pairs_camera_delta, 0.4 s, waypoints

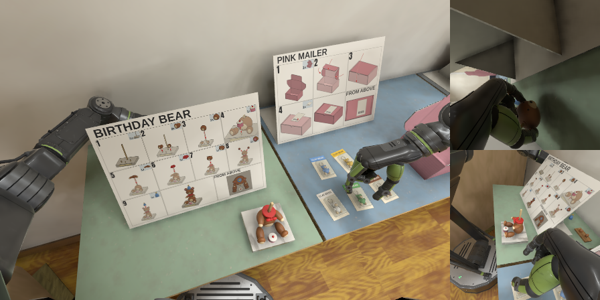R 324 98 504, -11 87 48, -97 -20 16, 28, tips 15 17 125, 15 77 125, 7 43 74, -10 41 66, -21 39 59. L -207 -47 765, 35 3 94, -84 -43 33, 30, tips 15 -16 124, 15 -79 125, 6 -44 68, -10 -40 60, -21 -40 54. Base. Head 0 53. Camera 627, 0 -60 -80

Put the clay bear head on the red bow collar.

R: position x=+1 y=+0 z=+0 grip=+1 thumb thumb_x=+0 thumb_y=+0 thumb_z=+0 index index_x=+0 index_y=+1 index_z=+0 middle middle_x=+0 middle_y=+0 middle_z=+0 ring ring_x=+0 ring_y=+0 ring_z=-1 little little_x=+0 little_y=+0 little_z=+0 | L: position x=+1 y=-9 z=-12 rotation rx=-0.4 ry=-0.3 rz=-0.4 grip=-14 thumb thumb_x=+0 thumb_y=-15 thumb_z=-2 index index_x=+1 index_y=+15 index_z=-2 middle middle_x=+0 middle_y=+0 middle_z=-4 ring ring_x=+0 ring_y=-1 ring_z=-3 little little_x=+0 little_y=+0 little_z=-2 | base forward=+0 left=+0 turn_left=+0.0 | head pan=+0.5 tilt=+0.1
